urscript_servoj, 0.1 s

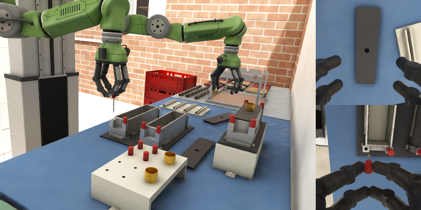R joints -24 -64 93 80 53 -140 73, 323 -92 153, 1 -1 -100, 100 9 1, 7, tips 18 -11 146, 18 12 146, -18 6 143, -18 -5 143. L joints 20 11 65 24 44 -125 7, 561 376 142, 0 0 -100, -96 28 0, 71, tips 19 44 146, 18 -44 147, -18 -43 147, -18 44 146. Torso joints 817. Base. Camera 792 -649 325, -46 85 -27, 87 49 8
servoj([-0.4181, -1.1115, 1.6146, 1.4031, 0.9273, -2.4394, 1.2671]) # right
rq_move(241) # right
set_thumb([0.018, -0.011, 0.146]) # right
set_index([0.018, 0.012, 0.146]) # right
set_middle([-0.018, 0.006, 0.143]) # right
set_ring([-0.018, -0.005, 0.143]) # right
servoj([0.3550, 0.1957, 1.1355, 0.4246, 0.7655, -2.1805, 0.1213]) # left
rq_move(111) # left
set_thumb([0.019, 0.044, 0.146]) # left
set_index([0.018, -0.044, 0.147]) # left
set_middle([-0.018, -0.043, 0.147]) # left
set_ring([-0.018, 0.044, 0.146]) # left
set_torso([0.817])
set_base([0.000, 0.000, 0.0000])

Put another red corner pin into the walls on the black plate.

servoj([-0.4240, -1.0841, 1.5473, 1.4089, 0.8957, -2.3823, 1.2184]) # right
rq_move(255) # right
set_thumb([0.018, 0.001, 0.141]) # right
set_index([0.018, -0.006, 0.138]) # right
set_middle([-0.018, -0.005, 0.138]) # right
set_ring([-0.018, 0.006, 0.137]) # right
servoj([0.3547, 0.1976, 1.1326, 0.4246, 0.7642, -2.1783, 0.1202]) # left
rq_move(110) # left
set_middle([-0.018, -0.044, 0.147]) # left
set_base([0.000, 0.000, -0.0001])
